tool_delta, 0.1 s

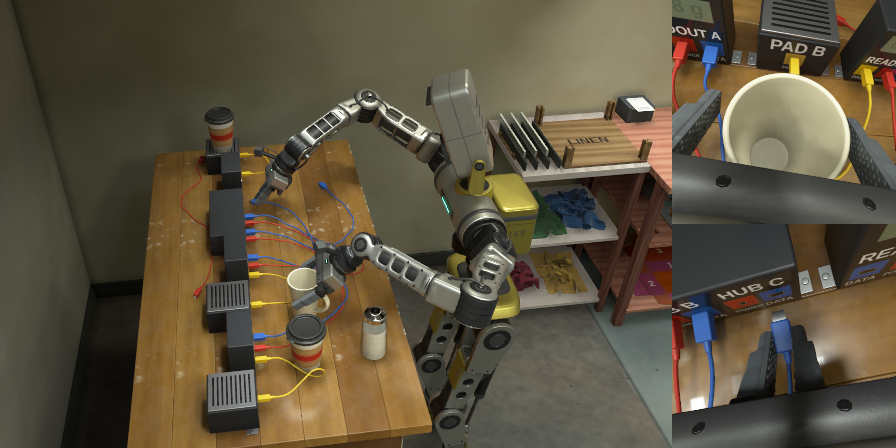R -227 1269 1748, -57 82 -7, -11 0 99, 15. L -90 1212 1302, -79 62 -2, -2 0 100, 106. Base. Camera 2411, 0 61 79, 100 0 0

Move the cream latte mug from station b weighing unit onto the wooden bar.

R507502504500494499485 L500500500500500500500
